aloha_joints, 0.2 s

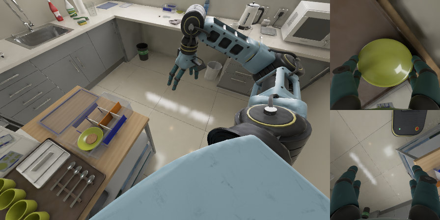R joints 62 75 -45 118 -88 109 130, 399 -330 231, 0 0 -100, 0 100 0, 112, tips 19 -66 131, 19 66 131, -19 66 131, -19 -66 131. L joints 51 79 -71 38 -79 72 31, 332 720 25, 0 0 -100, 26 97 0, 109, tips 19 63 131, 19 -63 132, -19 -62 132, -19 63 132. Torso joints 710. Base. Camera 111 -38 578, 46 -31 -83, -55 -83 0
[0.889, 1.371, -1.247, 0.665, -1.371, 1.256, 0.547, 0.98, 0.019, 0.063, 0.131, 0.019, -0.063, 0.132, -0.019, -0.062, 0.132, -0.019, 0.063, 0.132, 1.077, 1.307, -0.785, 2.055, -1.539, 1.898, 2.275, 1.00, 0.019, -0.066, 0.131, 0.019, 0.066, 0.131, -0.019, 0.066, 0.131, -0.019, -0.066, 0.131, 0.710, 0.000, 0.000, 0.000]

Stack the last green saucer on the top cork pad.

[0.924, 1.425, -1.234, 0.735, -1.400, 1.302, 0.577, 0.84, 0.019, 0.051, 0.134, 0.019, -0.046, 0.135, -0.019, -0.045, 0.135, -0.019, 0.047, 0.135, 1.076, 1.310, -0.785, 2.057, -1.537, 1.897, 2.274, 1.00, 0.019, -0.066, 0.131, 0.019, 0.066, 0.131, -0.019, 0.066, 0.131, -0.019, -0.066, 0.131, 0.710, 0.000, 0.000, 0.000]
